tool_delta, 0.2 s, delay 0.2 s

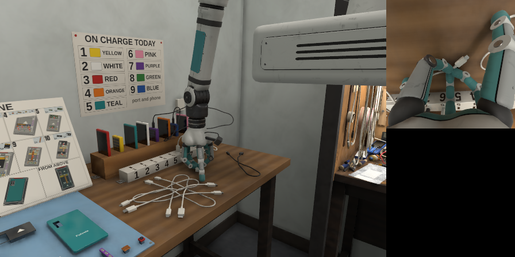R 11 345 858, 0 100 0, -98 0 17, 0, tips 0 -6 134, 101 -32 138, 5 7 134, -6 6 134, -101 -33 138. Base. Camera 354, 0 23 97, 100 1 0

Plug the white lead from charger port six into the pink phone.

R500500444500500500500t500509492i492503505m494492493r507493493l508503505 B500500500
